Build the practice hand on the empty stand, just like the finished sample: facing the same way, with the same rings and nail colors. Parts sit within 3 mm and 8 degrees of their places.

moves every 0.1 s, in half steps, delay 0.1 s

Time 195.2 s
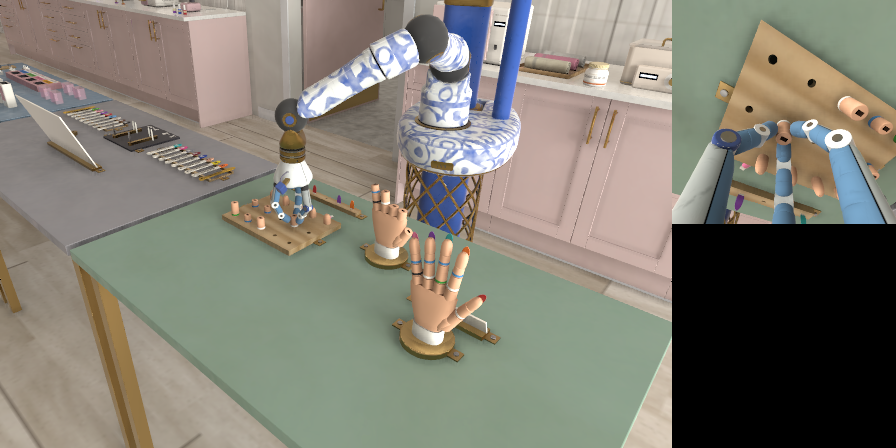C529 R478646515501600499427501568015t500484648i514508648m487508648e548544521

Rt500511493i485491490m516491489
Rt500516490i479488485m521488485
Ri480489487m519489487
hold
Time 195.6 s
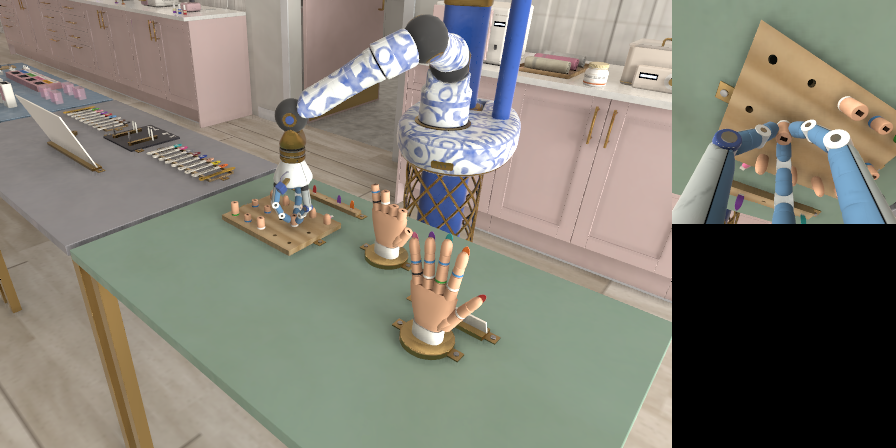C529 R478646515501600499427501568012t500485646i513507646m489506646e548544521

Rt500515492
hold
hold
R500490500
R500478500
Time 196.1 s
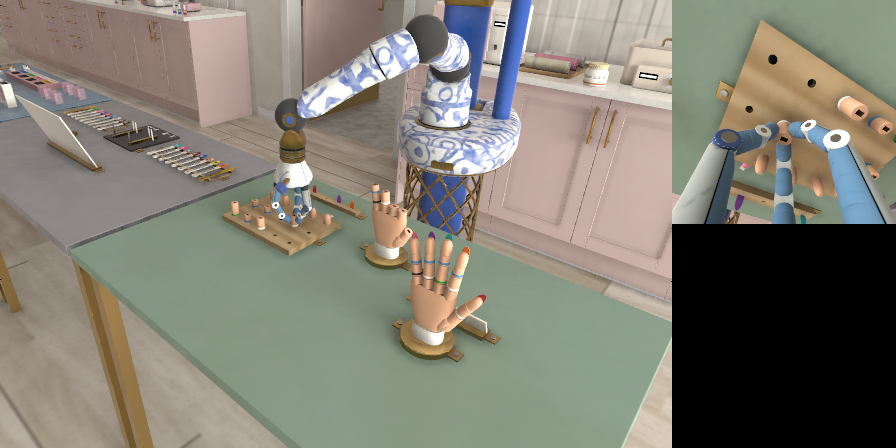C529 R478645515501600499427501568012t500485646i513507646m489506646e549544521

R502458499
R505440497
R514420491503500501500e535462504
R524408482505500504500
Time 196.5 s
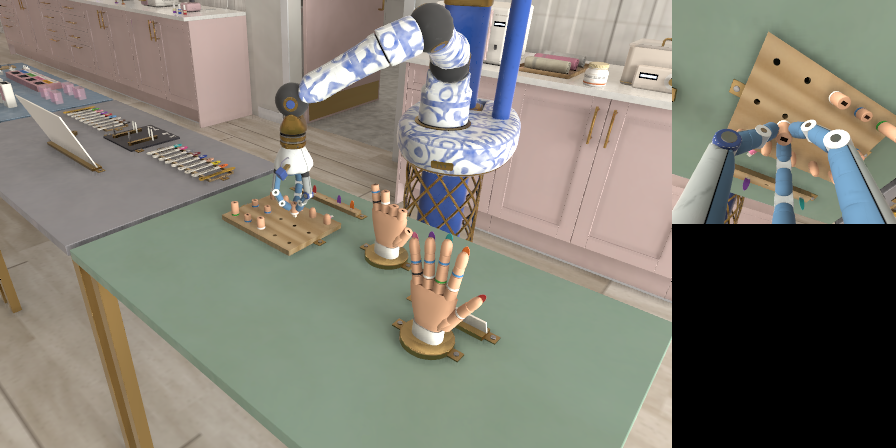C529 R480633514500600499426501568012t500485646i513507646m489506646e553537522

R540408470506500506500
R555416463509500506500
R566430455511500510500
R577444446512500511500m518491489e596490494
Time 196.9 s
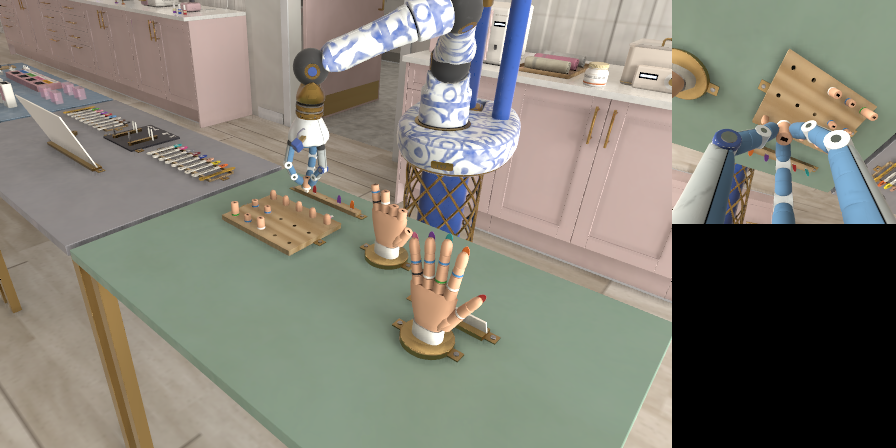C529 R491615507494600505427492568012t500485646i512509646m489505645e570528523

R584456442512500511500e597502493
R586466441512500511500i482485487m518494490e591510494
R587476440513500513500
R589482439513500513500
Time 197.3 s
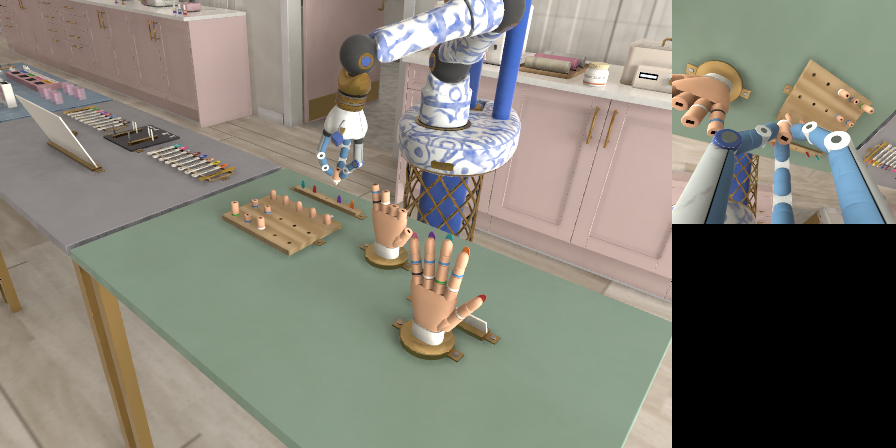C529 R509607495484598514428479567012t500485646i512509646m488504645e590530522

R589484439513500513500i483484487m519495490
R589486439513500513500
R590486440512500511500e554536499
R590490440512500511500e544542495
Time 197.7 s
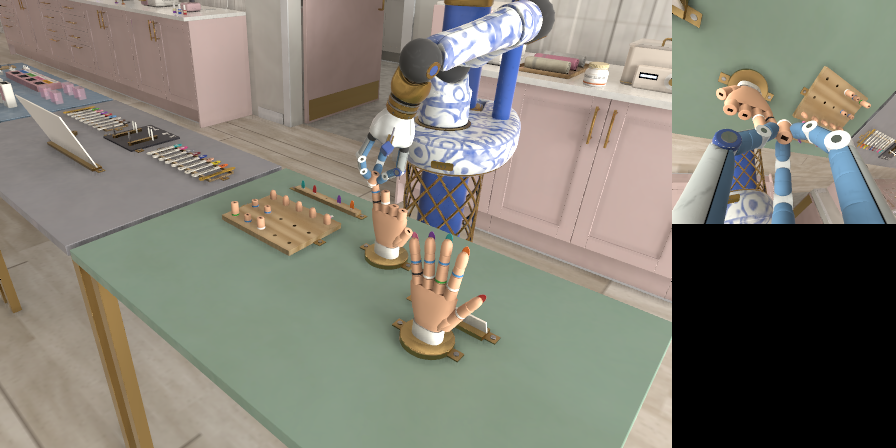C529 R531603480473593524432464564012t500485646i513509646m489505645e604536522

R588496441513500513500i482484486m518495490
R586506445513500513500
R574520456512500511500
R554534470511502510500m517495491
